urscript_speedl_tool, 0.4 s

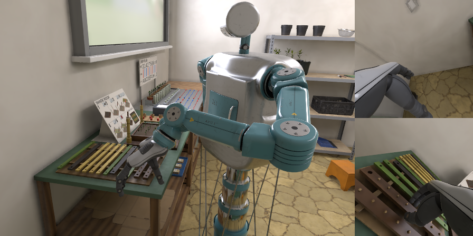R -144 617 1151, 0 100 0, -98 0 20, 26, tips 15 26 124, 21 67 125, 4 67 125. L -91 404 601, 0 100 0, 91 0 41, 96, tips 15 12 123, 21 -106 124, 4 -106 125. Base. Camera 1456, 1 32 95, 100 -3 0

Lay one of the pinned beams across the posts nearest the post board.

speedl(in_tool([0.000, 0.000, 0.009, 0.00, 0.00, 0.00]), a=5) # right
rq_move(186) # right
set_thumb([0.000, 0.000, 0.000]) # right
set_index([0.000, 0.000, 0.000]) # right
set_middle([0.000, 0.000, 0.000]) # right
speedl(in_tool([0.000, 0.000, 0.000, 0.00, 0.00, 0.00]), a=5) # left
rq_move(0) # left
set_thumb([0.000, 0.000, 0.000]) # left
set_index([0.000, 0.000, 0.000]) # left
set_middle([0.000, 0.000, 0.000]) # left
set_base([0.000, 0.000, 0.000])
